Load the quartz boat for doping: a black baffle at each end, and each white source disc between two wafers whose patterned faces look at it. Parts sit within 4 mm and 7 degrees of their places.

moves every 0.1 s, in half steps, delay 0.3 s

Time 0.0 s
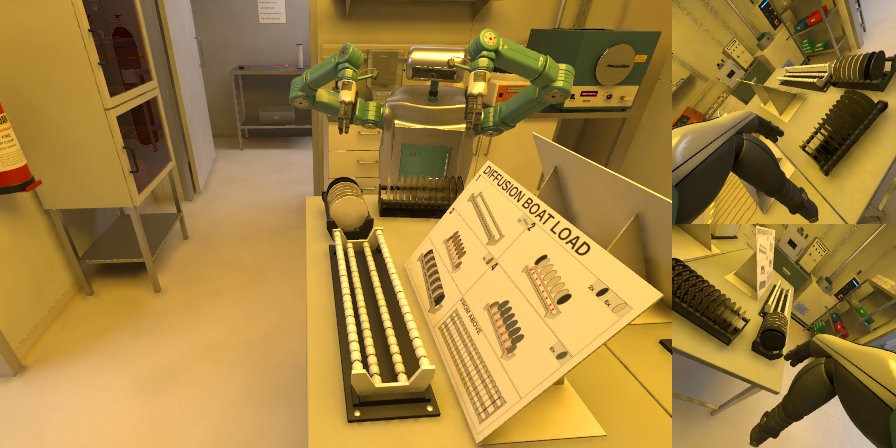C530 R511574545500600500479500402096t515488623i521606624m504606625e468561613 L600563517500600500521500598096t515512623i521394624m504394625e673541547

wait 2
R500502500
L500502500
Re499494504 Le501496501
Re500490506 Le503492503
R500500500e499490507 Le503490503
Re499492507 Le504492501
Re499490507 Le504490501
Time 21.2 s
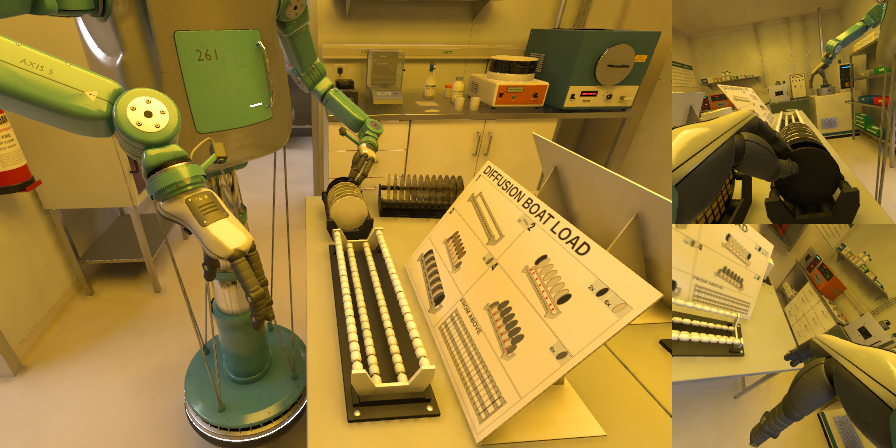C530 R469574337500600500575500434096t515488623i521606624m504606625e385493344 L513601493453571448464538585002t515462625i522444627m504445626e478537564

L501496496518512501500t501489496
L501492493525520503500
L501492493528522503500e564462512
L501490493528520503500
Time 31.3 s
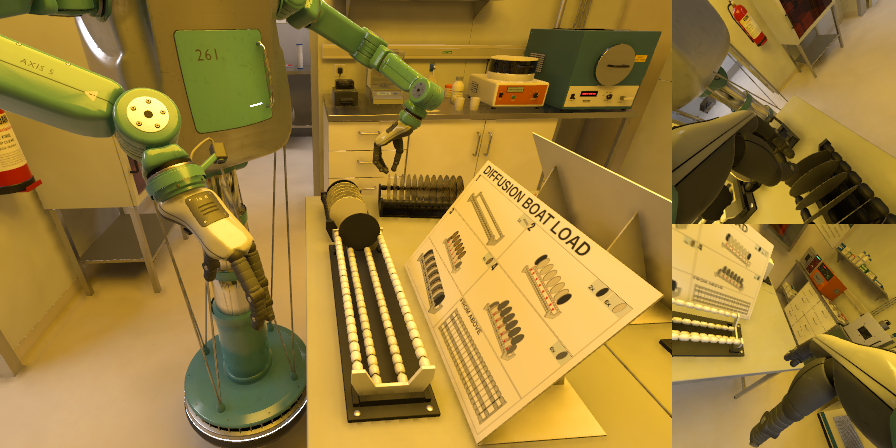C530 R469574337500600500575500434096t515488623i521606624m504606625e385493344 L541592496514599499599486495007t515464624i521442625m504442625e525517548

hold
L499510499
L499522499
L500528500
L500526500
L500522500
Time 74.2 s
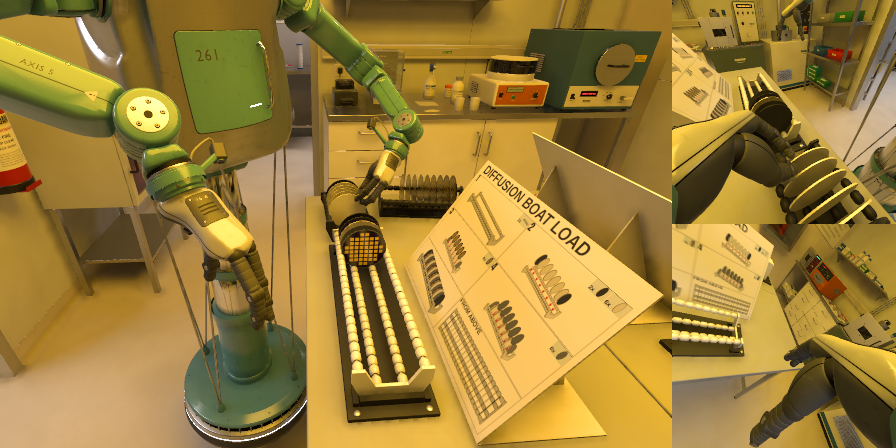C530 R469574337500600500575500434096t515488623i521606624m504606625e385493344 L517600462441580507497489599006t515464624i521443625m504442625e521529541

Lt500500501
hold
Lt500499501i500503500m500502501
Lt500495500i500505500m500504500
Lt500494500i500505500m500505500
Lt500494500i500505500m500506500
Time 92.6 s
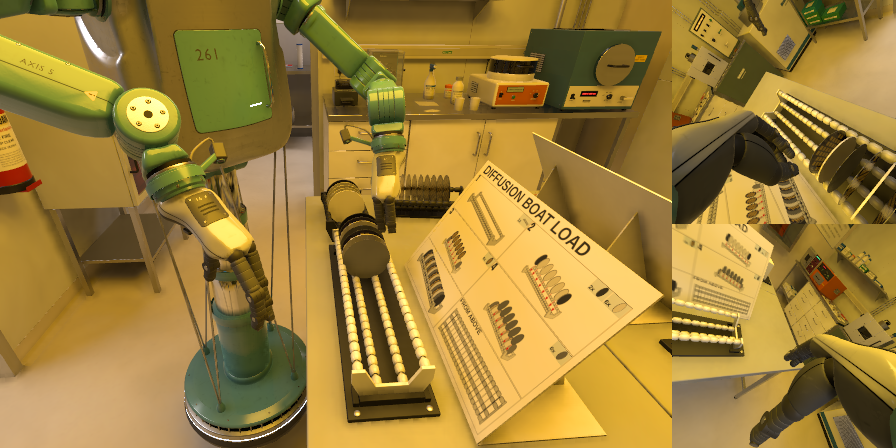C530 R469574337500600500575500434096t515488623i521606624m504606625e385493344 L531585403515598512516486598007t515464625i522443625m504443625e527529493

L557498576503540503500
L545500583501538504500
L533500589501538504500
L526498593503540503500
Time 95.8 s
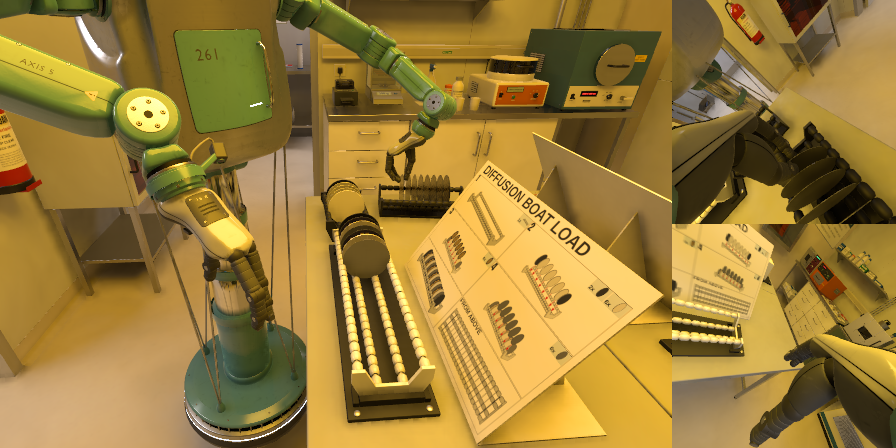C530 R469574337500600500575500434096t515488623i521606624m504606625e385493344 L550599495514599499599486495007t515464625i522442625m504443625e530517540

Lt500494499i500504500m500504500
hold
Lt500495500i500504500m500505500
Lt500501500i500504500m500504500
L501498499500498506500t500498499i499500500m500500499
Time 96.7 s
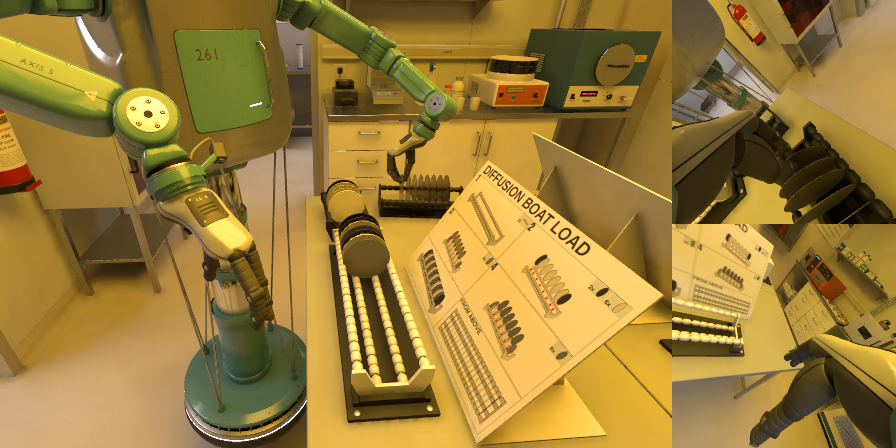C530 R469574337500600500575500434096t515488623i521606624m504606625e385493344 L550599495508600500600492496000t515460624i521447625m504447625e531518537

L501464499
L500444497499498501500e510468521
L500426494496496499500i499505498
L498426482492490500500
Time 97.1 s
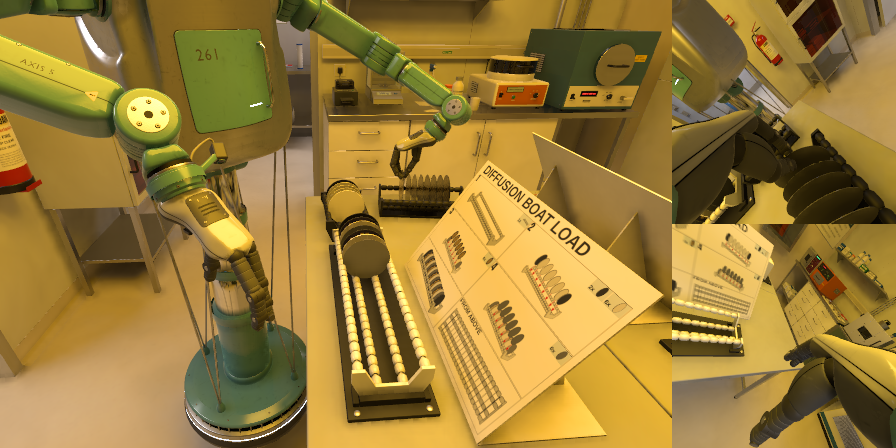C530 R469574336500600500575500434096t515488623i521606624m504606625e385493344 L551594495491600501599509495000t515458623i521447625m504447625e532519531

L497444463483480500500
L497464452477472500500
L494478449477470500500
L490486445479468499500
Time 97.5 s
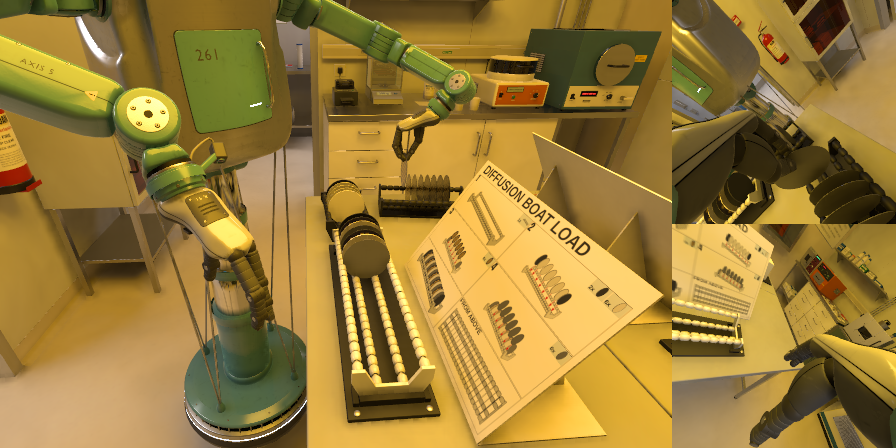C530 R469574337500600500575500434096t515488623i521606624m504606625e385493344 L551579490493599493600508503000t515459623i521447625m504447625e533512538

L487492442480468497500
L485492438482468496500
L482492435483466495500
L479492432486464494500
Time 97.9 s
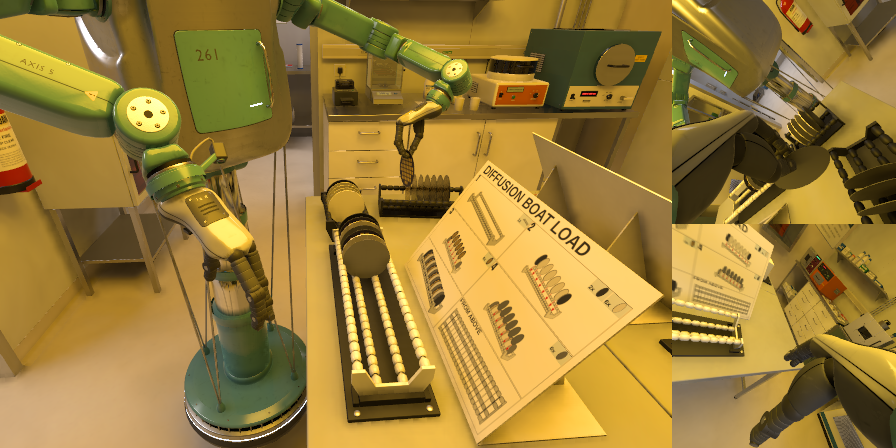C530 R469574337500600500575500434096t515488623i521606624m504606625e385493344 L549576478498597476596508525000t515459623i521447625m504447625e531511543

L477492430487464493500t500493498
L474492427490464493500
L471490424493464496500
L469490423496464499500e507506484
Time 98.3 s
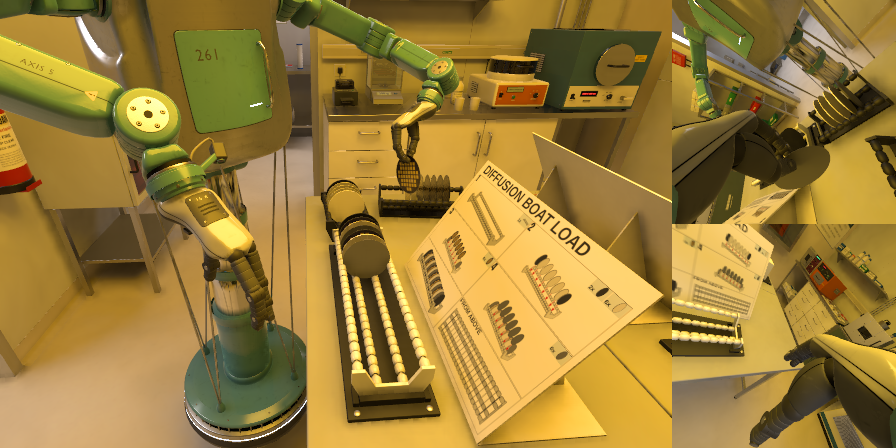C530 R469574337500600500575500434096t515488623i521606624m504606625e385493344 L545574463510594467587508548000t515459624i521447625m504447625e529511546

L469490420499462499500
L468488418500462500500
L465486418501464501500
L467486420501464504500
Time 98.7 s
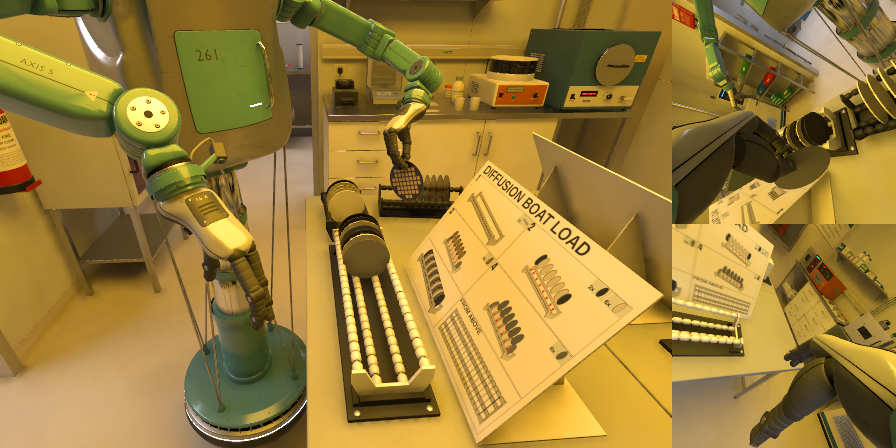C530 R469574337500600500575500434096t515488623i521606624m504606625e385493344 L540572446521593469571508570000t515459624i521448625m504447625e531513542

L468486421501462507500
L468486424504464510500
L468486427504464513500
L470488431504464516500
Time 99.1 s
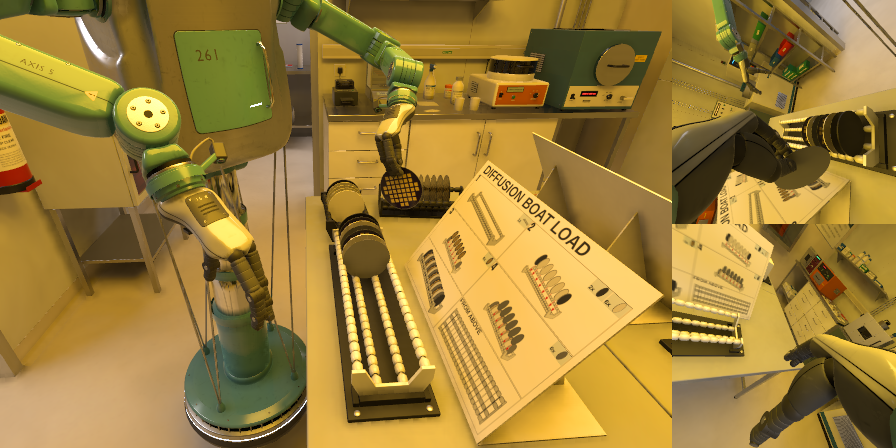C530 R469574337500600500575500434096t515488623i521606624m504606625e385493344 L533569429525594477549508587000t515459624i521448625m504447625e532519531

L472486434504466516500
L472488437504468518500
L472494439503468520500
L474504444502470521500
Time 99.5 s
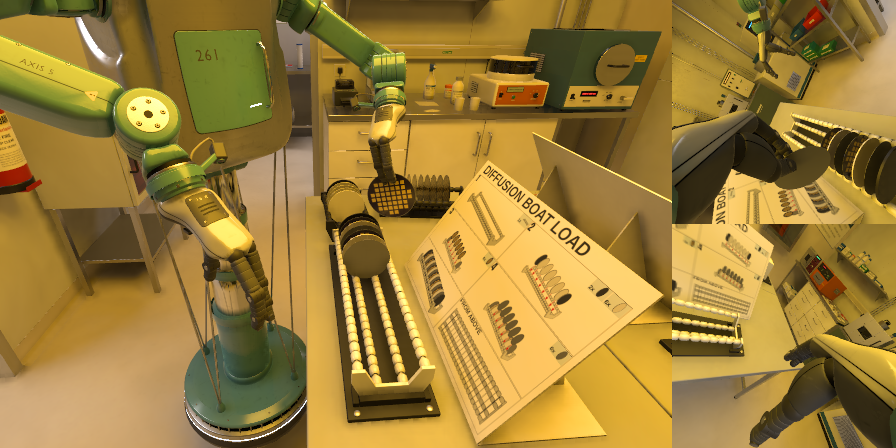C530 R469574337500600500575500434096t515488623i521606624m504606625e385493344 L526566414519597487523508597000t515459624i521448625m504447625e531527514

L473518448500472523500
L478546459499476518500
L488580477499486510500
L496594493499494504500
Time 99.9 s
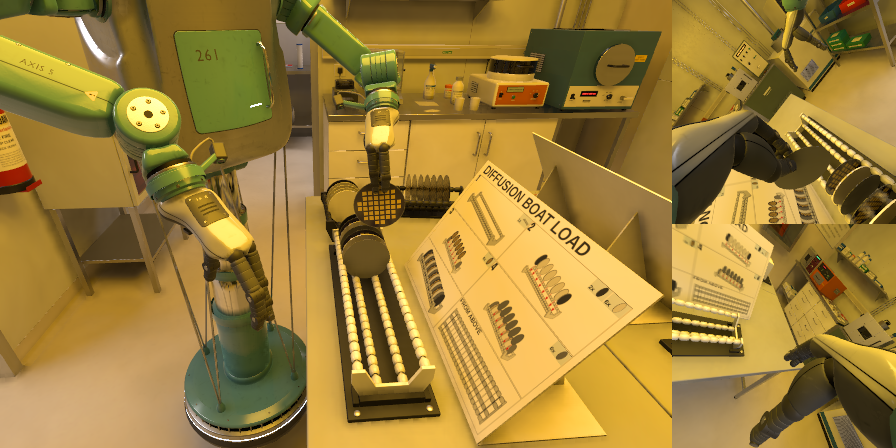C530 R469574337500600500575500434096t515488623i521606624m504606625e385493344 L520567401505600492499508600000t515459624i521448625m504447625e526533500

L499584501
L499562501
L499538501t500493498m500504499
L501520501
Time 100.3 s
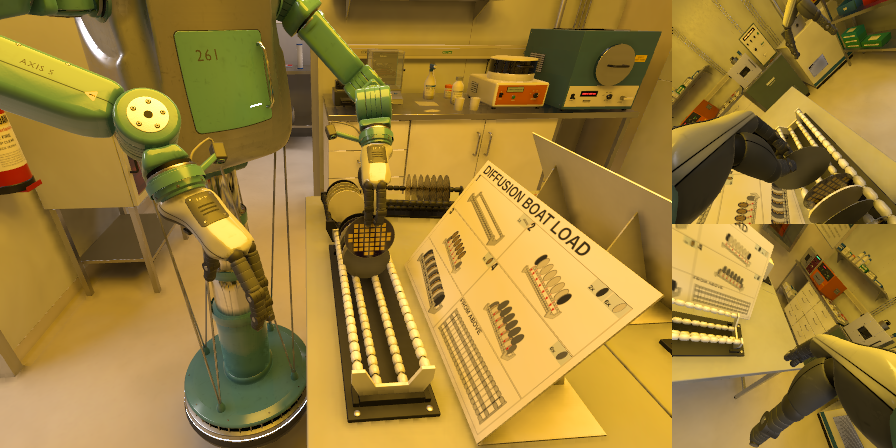C530 R469574337500600500575500434096t515488623i521606624m504606625e385493344 L518585398501600491492509599000t515459624i521448625m504447625e520540498

L501510501
Lt500492497i500506498
hold
hold
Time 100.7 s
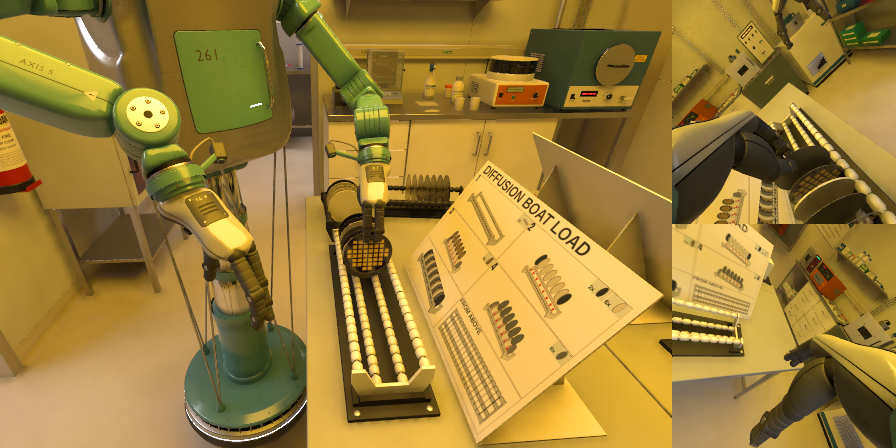C530 R469574337500600500575500434096t515488623i521606624m504606625e385493344 L518590398501600491492509599000t515459624i521448625m504448625e518541499

L500508500501502501500
L503518500503504500500
L503520500
L500520500503500500500
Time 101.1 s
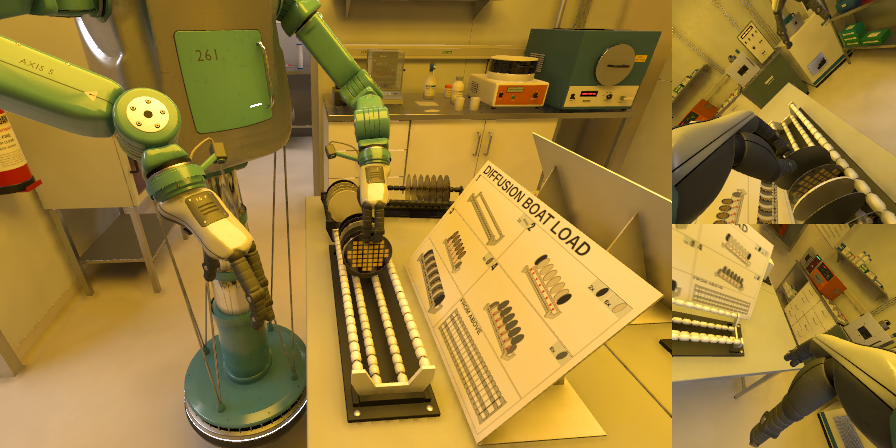C530 R469574337500600500575500434096t515488623i521606624m504606625e385493344 L518591398500600492493508599000t515459624i521448625m504448625e518541498

L499520499513500501500
L499516496521500501500
L500512494527500501500
L501510496527500501500
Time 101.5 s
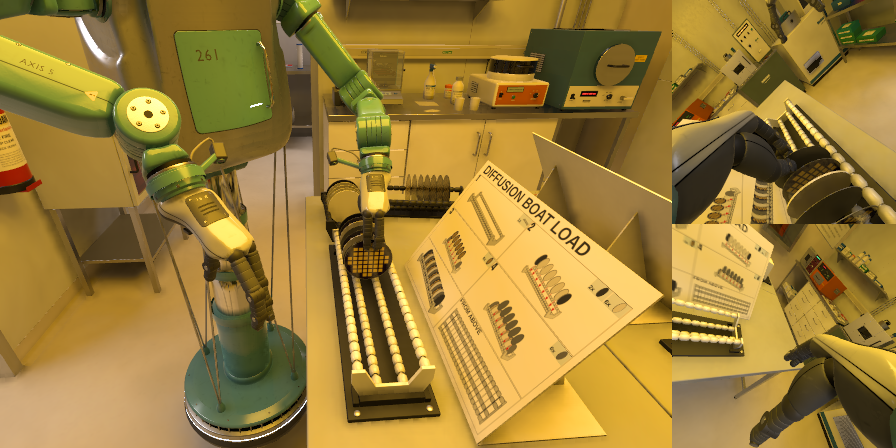C530 R469574337500600500575500434096t515488623i521606624m504606625e385493344 L518596398500600496494504600000t515459624i521448625m504448625e518541496

L500504497518500501500
hold
hold
hold
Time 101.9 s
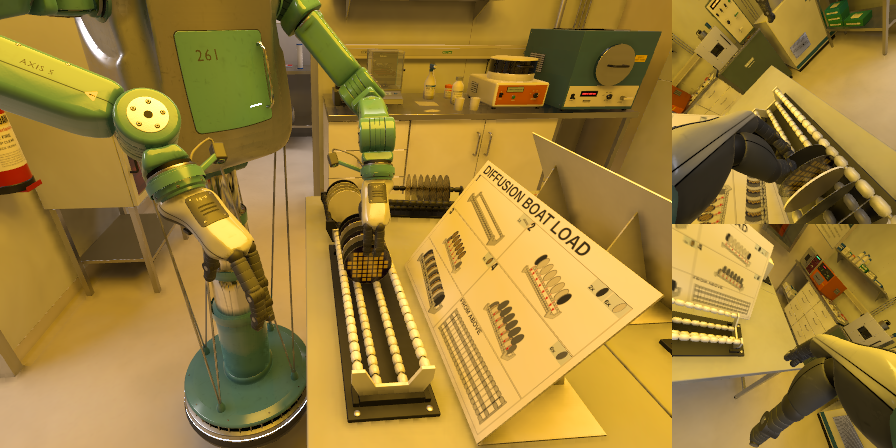C530 R469574336500600500575500434096t515488623i521606624m504606625e385493344 L518598398499599514494486599000t515459624i521448625m504448625e517538487

Lt500493498i500504498
Lt500498499i500501499m500501499
Lt500501500i500499500m500499500
Lt500501500i500499500m500498500
Lt500502500i500498500m500498500
Lt500502500i500497500m500497500
Lt500503500
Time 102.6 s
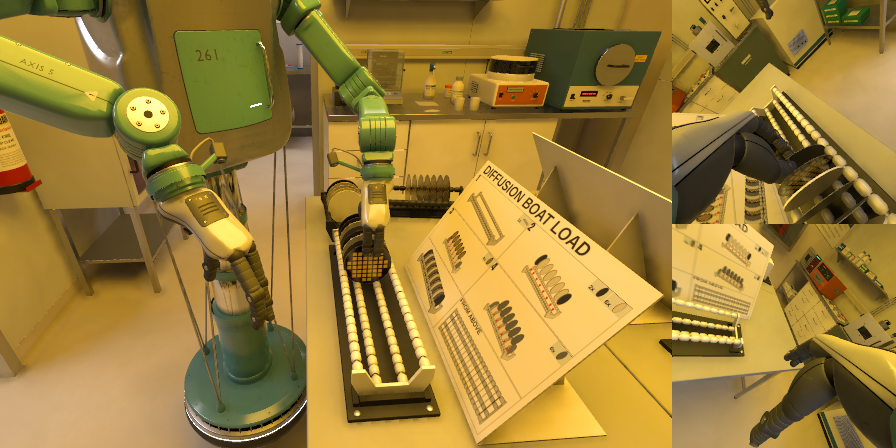C530 R469574337500600500575500434096t515488623i521606624m504606625e385493344 L518598398499599514494486599000t515461624i521447625m504447625e517538487

hold
Lt500503500
L501500499t500504500
L501500496
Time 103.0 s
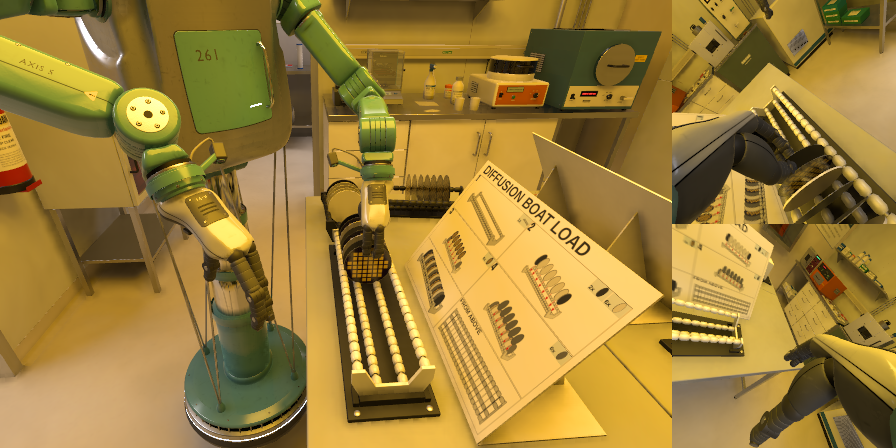C530 R469574336500600500575500434096t515488623i521606624m504606625e385493344 L518598398499599514494486599002t515462624i521444625m504444625e517538487

Lt500504501
L501498499
L500490500
L500480500
L501464504t500500501
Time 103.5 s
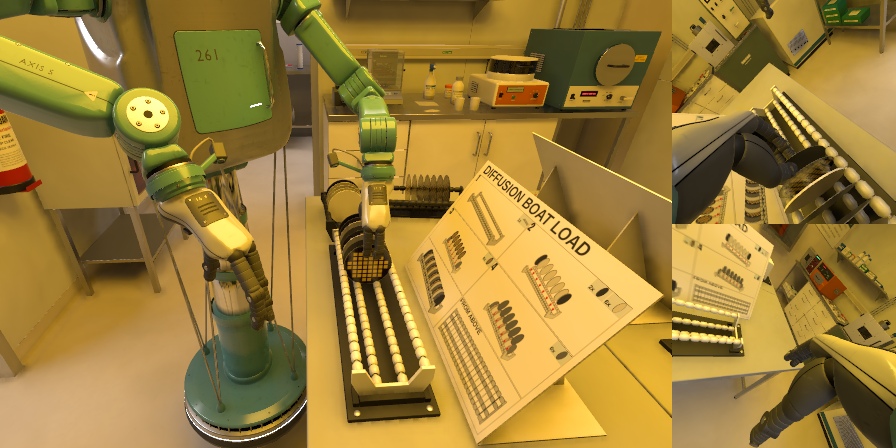C530 R469574336500600500575500434096t515488623i521606624m504606625e385493344 L518598397499599514494486599005t515464624i521444625m504444625e517538486

L503450514499500504500t500498500i500499500m500498500
L510454544499500516500
L518464573499498524500
L522482595499498530500i500499501
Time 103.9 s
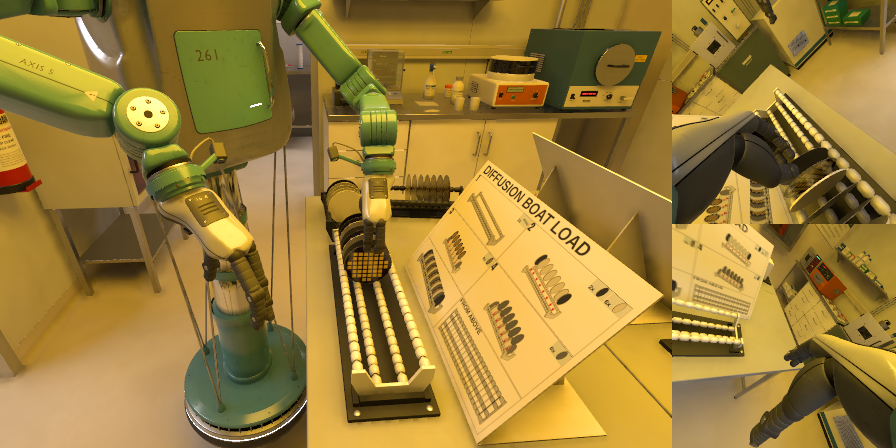C530 R469574337500600500575500434096t515488623i521606624m504606625e385493344 L518592398499599514494486599007t515466625i521444625m504444625e520536488

L524496599499498533500e524488596
L524504599499498533500
L524506599499498533500
L522506600499498533500
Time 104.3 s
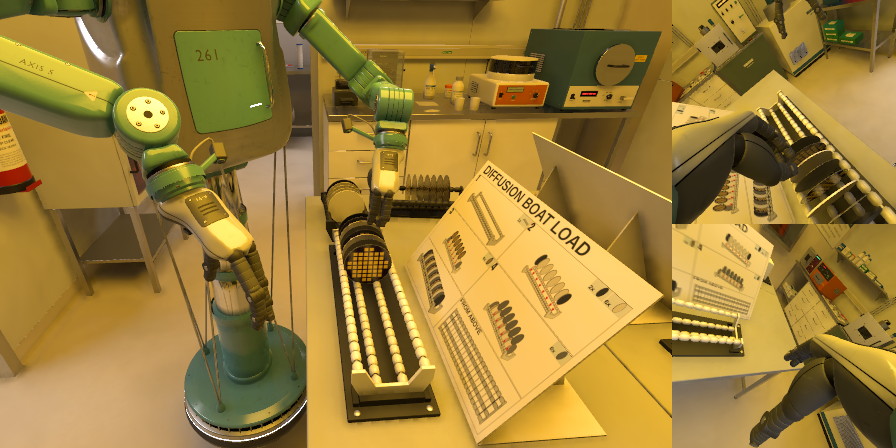C530 R469574337500600500575500434096t515488623i521606624m504606625e385493344 L521585414481597512495487599006t515464624i521442625m504442625e525535507

L522506600499498533500
L522508600499500533500
L522510597499500533500
L519510597496498533500
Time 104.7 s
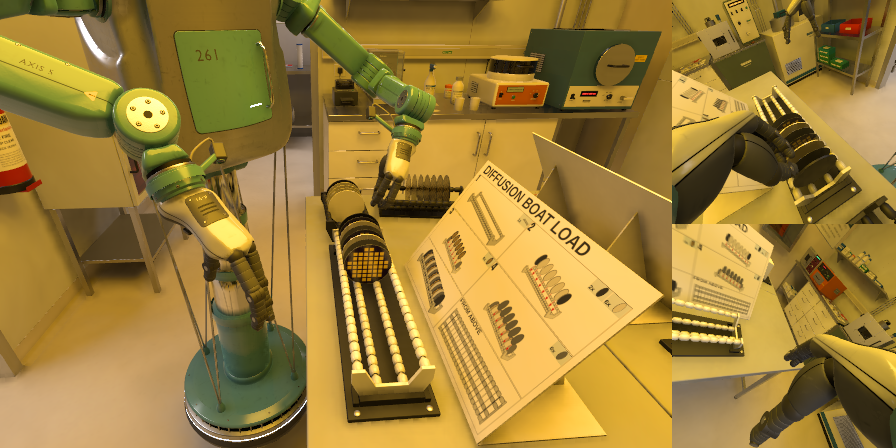C530 R469574337500600500575500434096t515488623i521606624m504606625e385493344 L525586436458590510497487599007t515464624i521442626m504442625e526532525

L518512596498498531500
L508518581499498527500
L496522558500500520500
L489520531500500511500
